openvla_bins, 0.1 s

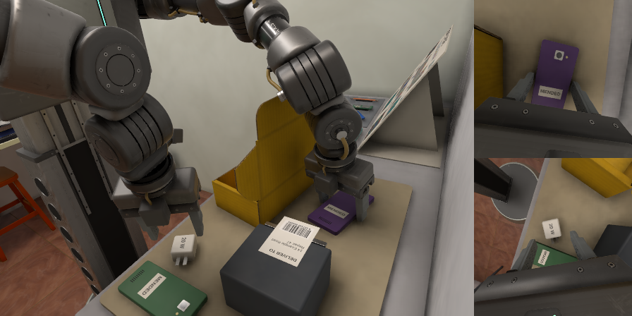R -101 118 479, 11 72 69, 99 -10 -5, 66. L 208 93 576, 30 74 60, 65 31 -70, 73. Base. Camera 404, -11 -87 -48

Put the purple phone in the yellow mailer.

128 128 128 128 128 128 152 128 128 127 128 128 128 129 128 128 128
